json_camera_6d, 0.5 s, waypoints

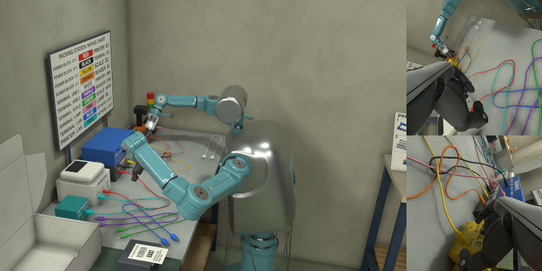R -308 19 2229, -39 82 42, -17 39 -91, 39, tips 15 10 115, 15 84 116, 6 43 74. L -252 159 1572, -30 85 43, -20 38 -90, 12, tips 18 -28 106, 18 -66 107, 7 -43 74. Base. Camera 974, 4 -92 -40
{"right": {"position": [-0.308, 0.019, 2.229], "rotation": [0.905, 0.426, 0.012, -0.170, 0.386, -0.907], "gripper": 0.039, "thumb": [0.015, 0.010, 0.115], "index": [0.015, 0.084, 0.116], "middle": [0.006, 0.043, 0.074]}, "left": {"position": [-0.252, 0.159, 1.572], "rotation": [0.933, 0.356, -0.055, -0.199, 0.383, -0.902], "gripper": 0.012, "thumb": [0.018, -0.028, 0.106], "index": [0.018, -0.066, 0.107], "middle": [0.007, -0.043, 0.074]}, "base": [0.000, 0.000, 0.000]}

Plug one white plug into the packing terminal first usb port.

{"right": {"position": [-0.263, -0.004, 2.187], "rotation": [0.926, 0.336, 0.174, 0.028, 0.398, -0.917], "gripper": 0.018, "thumb": [0.017, 0.022, 0.106], "index": [0.017, 0.070, 0.107], "middle": [0.006, 0.044, 0.074]}, "left": {"position": [-0.252, 0.159, 1.573], "rotation": [0.933, 0.357, -0.055, -0.199, 0.383, -0.902], "gripper": 0.011, "thumb": [0.018, -0.028, 0.106], "index": [0.017, -0.067, 0.107], "middle": [0.007, -0.043, 0.074]}, "base": [0.000, 0.001, 0.000]}
